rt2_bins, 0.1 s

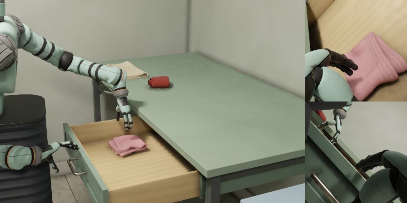R 237 -184 748, 60 24 -76, 71 29 64, 81, tips 12 -10 103, 18 88 104, 3 95 104. L 499 80 753, -6 19 -98, -30 93 20, 71, tips 13 2 104, 17 -81 105, 3 -81 105. Base. Camera 181 -1573 1445, 25 91 -33, 96 -26 0

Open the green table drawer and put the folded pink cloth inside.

0 129 129 139 128 128 128 0 128 128 128 128 128 128 128 126 128 131 127 146 128 128 128 34 128 128 128 128 128 128 128 128 128 128 128 128
